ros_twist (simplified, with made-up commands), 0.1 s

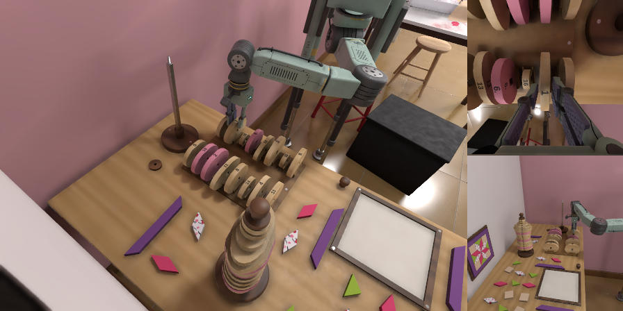R 676 -238 89, 0 0 -100, -17 -99 0, 25. Base. Camera 1310 16 695, -61 -24 -76, -43 90 6

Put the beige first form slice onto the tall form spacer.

twist: {linear: {x: 0.000, y: 0.000, z: 0.000}, angular: {x: 0.00, y: 0.00, z: 0.00}}
gripper: {position: 0.025}
cmd_vel: {linear: {x: 0.000, y: 0.000}, angular: {z: 0.00}}
